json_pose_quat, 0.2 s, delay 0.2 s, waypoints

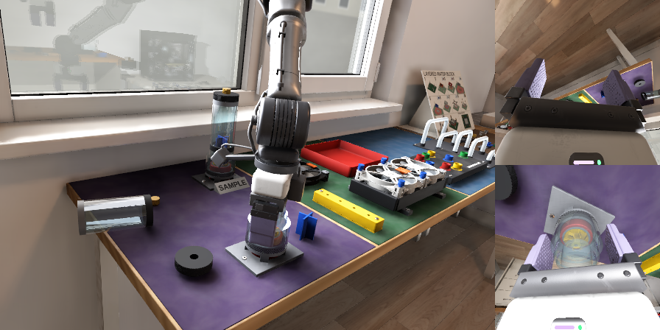R 221 -165 58, 0 0 -100, -99 17 0, 83. L 522 164 284, 0 0 -100, 0 -100 0, 94. Base. Camera 752 -178 360, -93 -6 -36, -10 99 10
{"right": {"position": [0.221, -0.165, 0.058], "rotation": [0.000, 0.643, -0.765, 0.000], "gripper": 0.083}, "left": {"position": [0.522, 0.164, 0.284], "rotation": [0.000, -1.000, 0.000, 0.000], "gripper": 0.094}, "base": [0.000, 0.000, 0.000]}

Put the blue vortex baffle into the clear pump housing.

{"right": {"position": [0.216, -0.159, 0.104], "rotation": [-0.001, 0.646, -0.763, 0.000], "gripper": 0.054}, "base": [0.000, 0.000, -0.001]}
